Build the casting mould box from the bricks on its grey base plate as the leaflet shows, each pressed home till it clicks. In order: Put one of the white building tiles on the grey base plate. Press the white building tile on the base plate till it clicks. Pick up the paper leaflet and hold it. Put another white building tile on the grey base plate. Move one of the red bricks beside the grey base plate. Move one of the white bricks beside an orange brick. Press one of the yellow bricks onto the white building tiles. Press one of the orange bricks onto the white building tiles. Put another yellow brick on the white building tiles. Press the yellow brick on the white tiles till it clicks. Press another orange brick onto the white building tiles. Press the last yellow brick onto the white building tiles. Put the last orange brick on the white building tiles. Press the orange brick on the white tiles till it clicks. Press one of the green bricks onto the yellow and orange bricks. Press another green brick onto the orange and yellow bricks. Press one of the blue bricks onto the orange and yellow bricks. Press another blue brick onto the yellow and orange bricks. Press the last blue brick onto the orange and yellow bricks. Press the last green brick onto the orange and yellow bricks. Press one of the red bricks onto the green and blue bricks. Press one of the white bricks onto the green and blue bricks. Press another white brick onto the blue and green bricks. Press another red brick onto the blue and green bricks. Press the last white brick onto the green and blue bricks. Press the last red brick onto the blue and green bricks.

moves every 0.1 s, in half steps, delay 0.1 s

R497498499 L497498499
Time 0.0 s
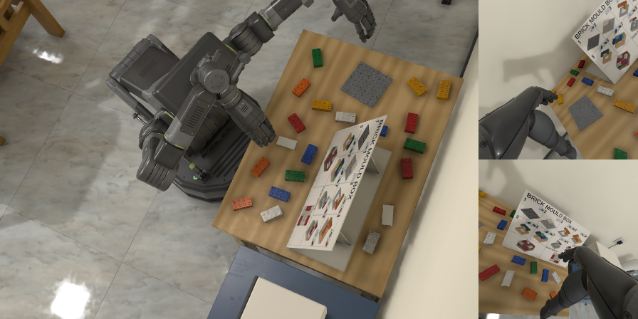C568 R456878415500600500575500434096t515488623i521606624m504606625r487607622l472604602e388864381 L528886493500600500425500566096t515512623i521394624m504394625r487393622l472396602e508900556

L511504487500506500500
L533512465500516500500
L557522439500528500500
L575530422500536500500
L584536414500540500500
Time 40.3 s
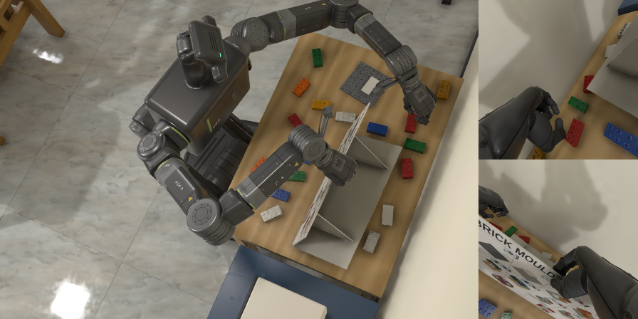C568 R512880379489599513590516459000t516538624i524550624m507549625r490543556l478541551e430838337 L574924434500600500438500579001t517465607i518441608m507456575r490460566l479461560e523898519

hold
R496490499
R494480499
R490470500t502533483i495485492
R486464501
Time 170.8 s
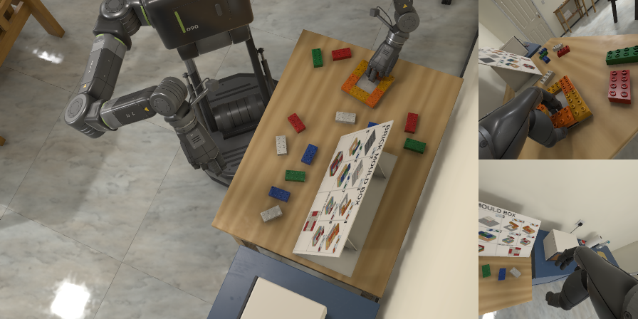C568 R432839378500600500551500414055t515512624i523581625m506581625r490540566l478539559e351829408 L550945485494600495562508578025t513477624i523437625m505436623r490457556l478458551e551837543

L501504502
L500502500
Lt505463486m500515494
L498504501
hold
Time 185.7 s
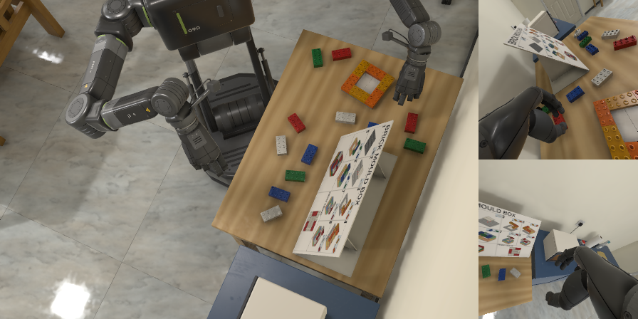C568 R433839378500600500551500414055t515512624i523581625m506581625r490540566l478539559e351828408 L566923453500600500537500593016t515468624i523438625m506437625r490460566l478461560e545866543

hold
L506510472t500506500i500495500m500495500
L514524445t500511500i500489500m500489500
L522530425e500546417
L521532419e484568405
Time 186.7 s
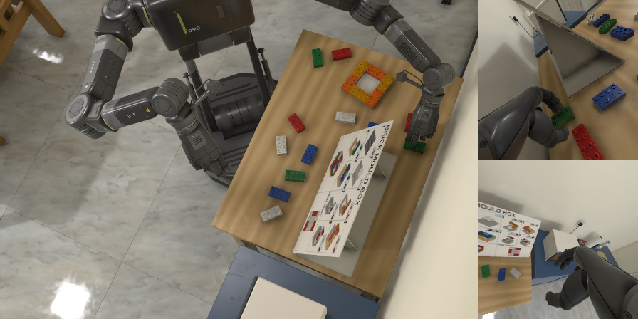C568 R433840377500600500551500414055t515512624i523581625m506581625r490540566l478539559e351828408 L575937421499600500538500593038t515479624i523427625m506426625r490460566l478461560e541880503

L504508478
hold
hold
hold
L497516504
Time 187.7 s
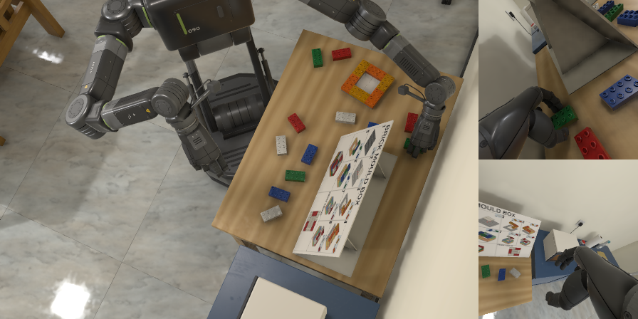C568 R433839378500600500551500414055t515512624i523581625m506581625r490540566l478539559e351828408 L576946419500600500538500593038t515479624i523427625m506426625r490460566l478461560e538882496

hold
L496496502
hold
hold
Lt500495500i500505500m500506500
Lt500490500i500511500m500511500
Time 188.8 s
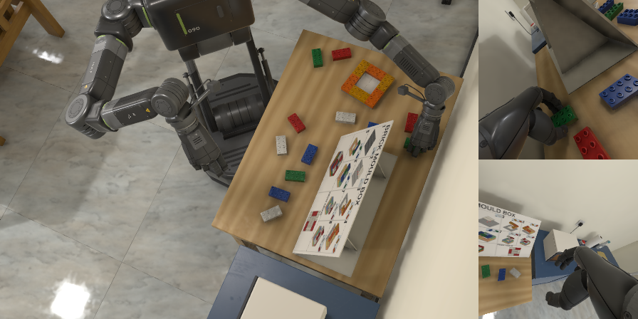C568 R433839378500600500551500414055t515512624i523581625m506581625r490540566l478539559e351828408 L576946419500600500538500593026t515473624i524432625m506432625r490460564l479461558e538882496

L497458506t504466486i497519494m499519492r500500497
L491446530501502497500l501500498
L482446557502506499500r500500497l500500498
L472462589500512500500m500518493l500500498
L465484611499516503500
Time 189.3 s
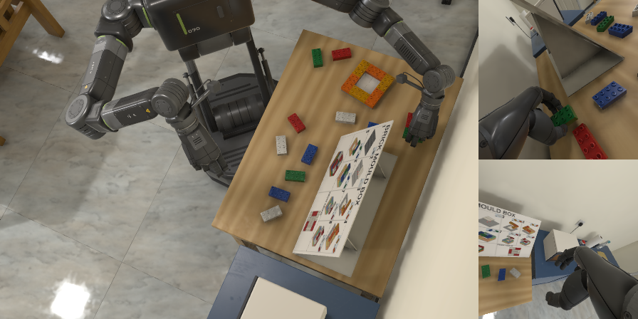C568 R433839378500600500551500414055t515512624i523581625m506581625r490540566l478539559e351828408 L573935429501600500541499591025t515473624i523432625m506433625r490460560l479460554e543880513

L463496620501518502500r500499498l500499498
L464498618501516502500
L464498618501516502500e492478610
L463498620499518503500r500499498l500499498e478486606
L463498623501518502500e468492602
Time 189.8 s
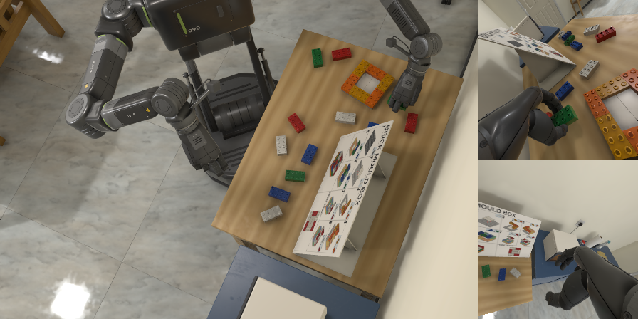C568 R433840378500600500551500414055t515512624i523581625m506581625r490540566l478539559e351829408 L563935459501600500555500584025t515473624i523432625m507433625r490459557l478459552e542875543

L466498621500516500500
L473506600501512502500t503466486r499498499
L481510568501510502500
L489508535
L496504513
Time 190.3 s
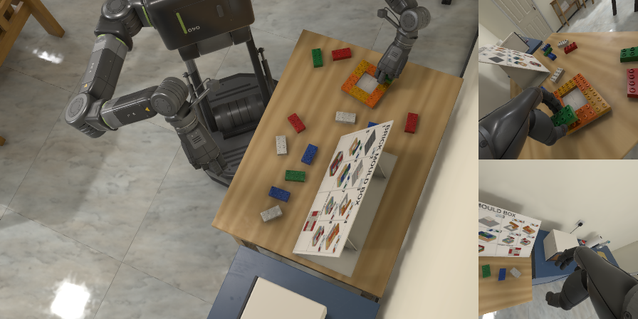C568 R433839378500600500551500414055t515512624i523581625m506581625r490540566l478539559e351828408 L557936480500600500563500578025t515473624i523432625m507433625r490457556l478459551e533875559

hold
hold
hold
L500502500501502502500
L502506499500502504500
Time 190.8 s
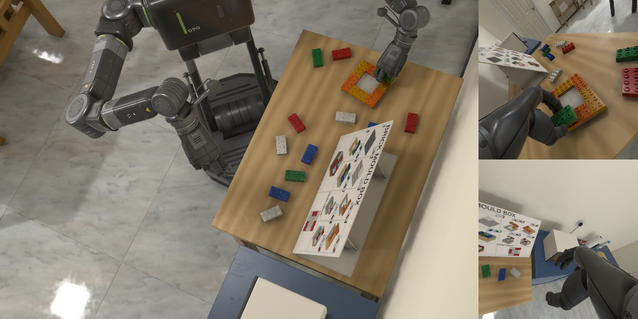C568 R433839378500600500551500414055t515512624i523581625m506581625r490540566l478539559e351828408 L557937480500600500563500577025t515473624i523432625m507433625r490457556l478459551e533875559

L500508500
L500510500
hold
hold
hold
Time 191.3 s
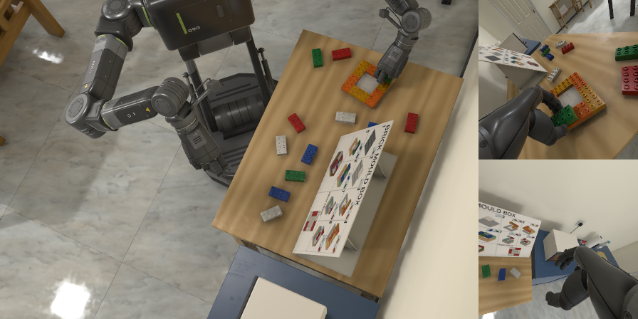C568 R433839378500600500551500414055t515512624i523581625m506581625r490540566l478539559e351828408 L557939480498600500564501577025t515473624i523432625m507433625r490457556l478459551e533876558

hold
L498508501
L498516501
L498520501
L498524501
L498528501
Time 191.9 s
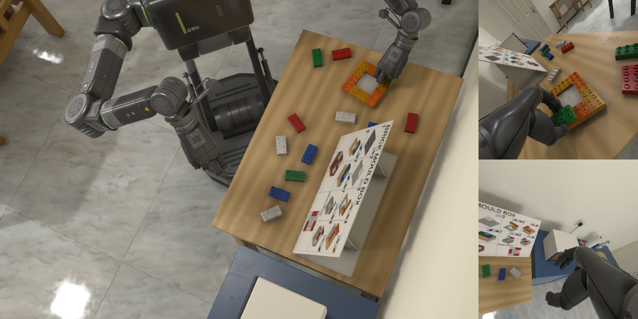C568 R433839378500600500551500414055t515512624i523581625m506581625r490540566l478539559e351828408 L557940480498600500564501577025t515473624i523433625m507433625r490457556l478459551e533877557

L498528501
hold
L499524503
L499514503
L499504503
L499502503
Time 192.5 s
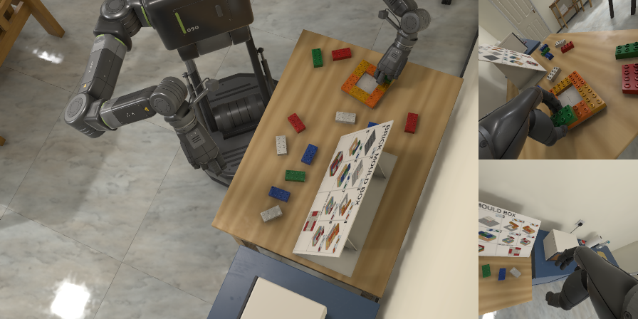C568 R433839378500600500551500414055t515512624i523581625m506581625r490540566l478539559e351828408 L557940480498600500564501577025t515474624i523433625m507434624r490457556l478459551e533877557

hold
hold
L498504501502502499500
hold
hold
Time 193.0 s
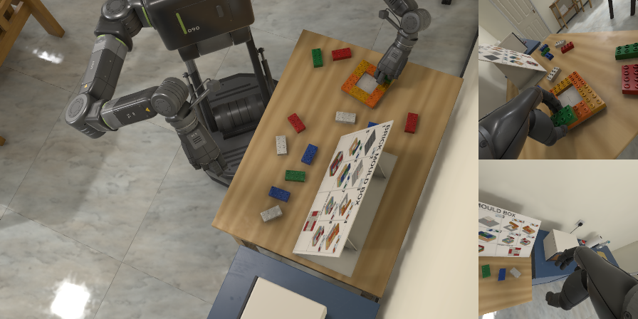C568 R433839378500600500551500414055t515512624i523581625m506581625r490540566l478539559e351828408 L557940480498600500564501577025t515474624i523433625m507433625r490457556l478459551e533876557

L498506501500500500500
L498510501501498502500
L498516501
L500520500
L501526502502500504500e503502492
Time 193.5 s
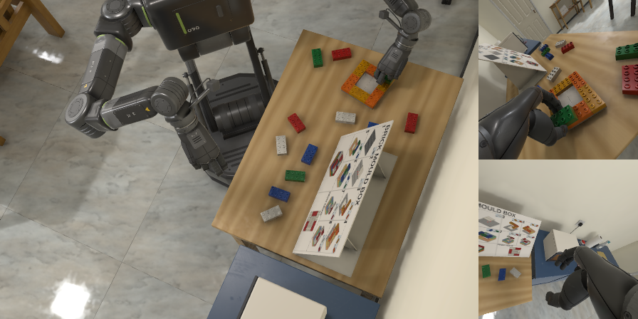C568 R433839378500600500551500414055t515512624i523581625m506581625r490540566l478539559e351828408 L557940480497600500563502577025t515474624i523434625m507434624r490457556l478459551e533877557

L501530502503500505500
L503530501503500505500
L503526501505500504500
L499514503502500499500
L497504504499500494500
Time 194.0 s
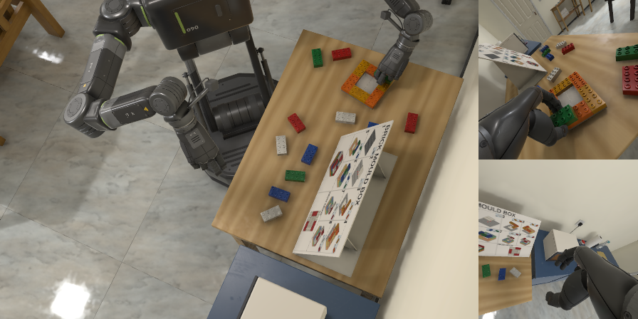C568 R432839378500600500551500414055t515512624i523581625m506581625r490540566l478539559e351828408 L557941480494600501564503577025t515474624i523434625m507434624r490457556l478459551e535876555

L497502504
hold
hold
hold
L498506501
L498510501501500502500
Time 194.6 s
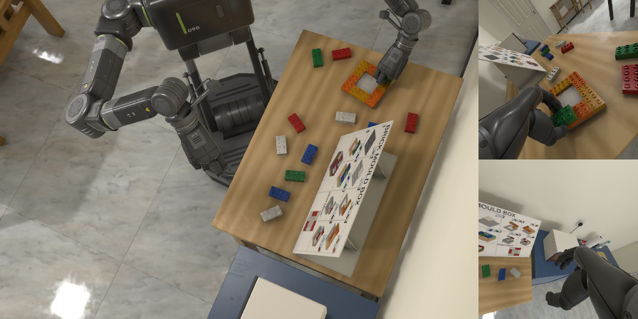C568 R433839378500600500551500414055t515512624i523581625m506581625r490540566l478539559e351828408 L557940480497600500564502577025t515474624i523434625m507434624r490457556l478459551e534876557

L500514500
L500520500
L500526500504500503500
L500530500505500504500
L503530501505500506500
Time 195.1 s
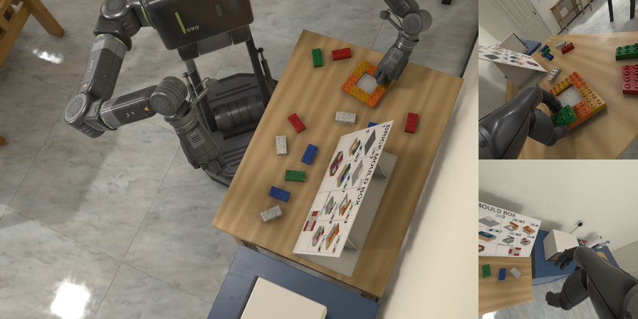C568 R432839378500600500551500414055t515512624i523581625m506581625r490540566l478539559e351828408 L557941480495600500564503577025t515474624i523434625m507434624r490457556l478459551e535876555

L503528501
L499516503502498499500
L497504504499498494500
L497504504
L496504502499500498500
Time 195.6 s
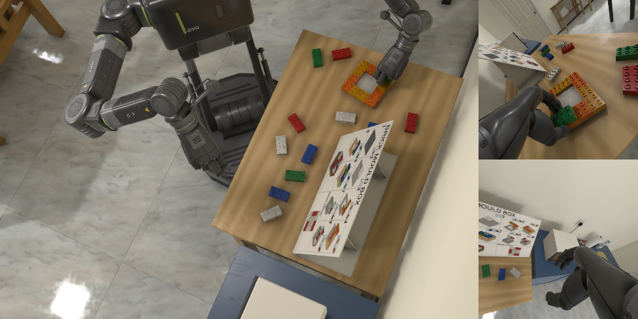C568 R433839378500600500551500414055t515512624i523581625m506581625r490540566l478539559e351828408 L557941480496600500564502577025t515474624i523434625m507434624r490457556l478459551e534876556

L498504501
hold
hold
L498502501500498496500t502481495i499509498m499508498
L496498500500498491500t501500500i500501500m500501500
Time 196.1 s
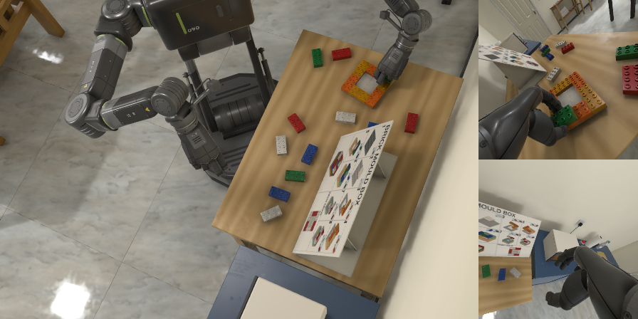C568 R433839378500600500551500414055t515512624i523581625m506581625r490540566l478539559e351828408 L557940480497600500563502577026t515475624i523434625m507434624r490457556l478459551e534876557

Lt500501500i500499500m500499500
Lt500501500i500498500m500499500
Lt500501500i500498500m500498500
Lt500502500i500497500m500497500
Lt500508499i500492500m500490500r500501504l500501503
L498496501t500511500i500487500m499482501
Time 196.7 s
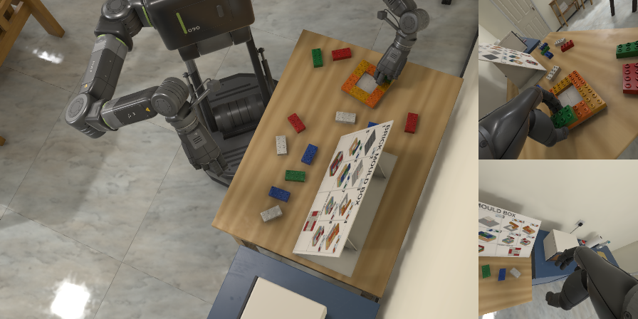C568 R433839378500600500551500414055t515512624i523581625m506581625r490540566l478539559e351828408 L557940480500600500563500578033t515479624i523430625m507431624r490457556l478459551e533876558

L498486501t500508500i501491500m499482501r500502507l501502506
L497474499
L497468499m500501500r500499503l500500503
L499470498i500499500m500505500r500500502l500500502
L499482498m500505500r500500502
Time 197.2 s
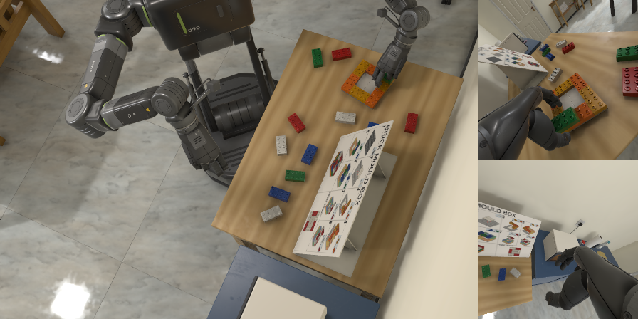C568 R433839378500600500551500414055t515512624i523581625m506581625r490540566l478539559e351828408 L557936480500600500563500578056t515488624i524419625m506415625r490459563l478461558e533874559

hold
L498498501502500499500r500501501l501500501
Lr500501501
hold
L488492490500498500500t500495500i500505500m500505500
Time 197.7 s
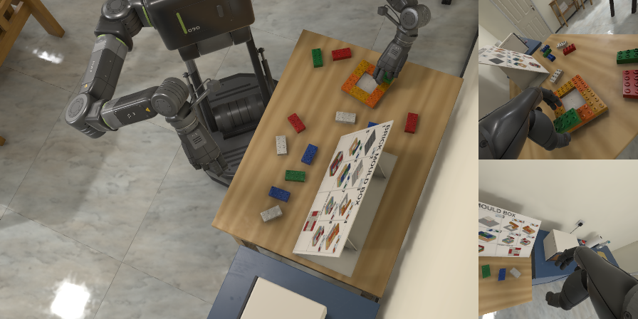C568 R433839378500600500551500414055t515512624i523581625m506581625r490540566l478539559e351828408 L557934480500600500563499578055t515488624i524419625m506418625r490460566l479461559e533874559

L473484474500494500500e504494500
L449482450500490500500t500495500m500504500e508494494
L426488428500486500500t501492499i500504500m500503500r500500499l500500499e511498483
L413494410499484498500t500499500i500501500m500501500r501500500l500500501
L406498407497484499500r500500501l500500501
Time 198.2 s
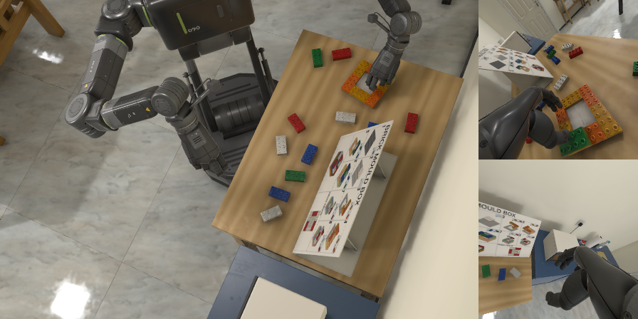C568 R433839378500600500551500414055t515512624i523581625m506581625r490540566l478539559e351828408 L546932468500600501557499582041t515480624i524425625m506424625r490460565l479461559e536873556

L406496405498482501500r500500501
L405496405498482501500i500499500
L406498407498482501500l500500499e503544428
L406498407498482501500e484570422
L406498405497482499500e468584413
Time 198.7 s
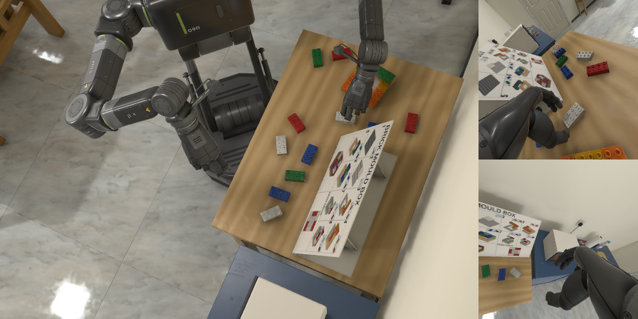C568 R433839378500600500551500414055t515512624i523581625m506581625r490540566l478539559e351828408 L523932444500600501544499590044t515483624i524424625m506424625r490460566l478461560e539881539

L406496405497482499500e455586404
L404496406497482499500
L405498408500482500500
L407498408500482500500
L406496407497482499500
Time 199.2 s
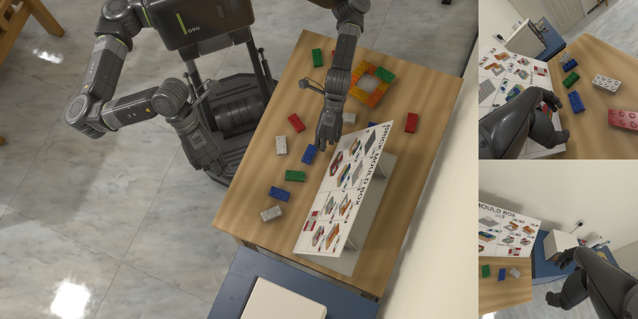C568 R433839378500600500551500414055t515512624i523581625m506581625r490540566l478539559e351828408 L500932419500600501529499596044t515483624i524424625m506424625r490460566l478461559e525900512

L407502408497482499500
L410510414499482498500
L430520435500488500500
L463530467498494501500
L491530491
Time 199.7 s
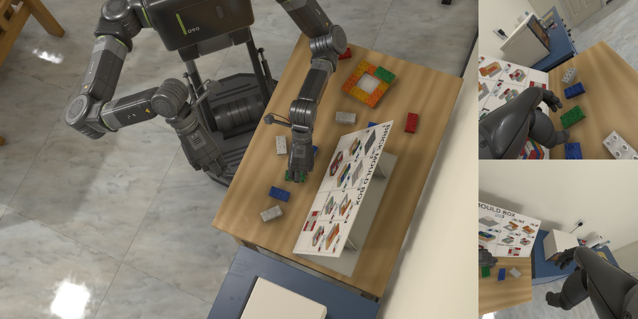C568 R433840377500600500551500414055t515512624i523581625m506581625r490540566l478539559e351828408 L479935398500600501515499599044t515483624i524424625m506424625r490460566l478461559e509907493

L502516504
hold
hold
hold
L499520503
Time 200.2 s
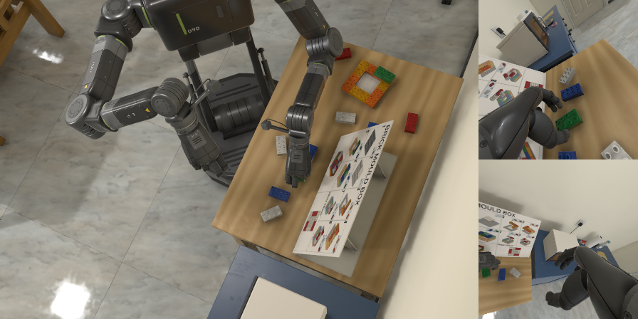C568 R433839378500600500551500414055t515512624i523581625m506581625r490540566l478539559e351828408 L479938398500600500515500599044t515483624i524424625m506424625r490460566l478461559e508908494

L499538503
L497538504
L499524503
L499510503499500498500
hold
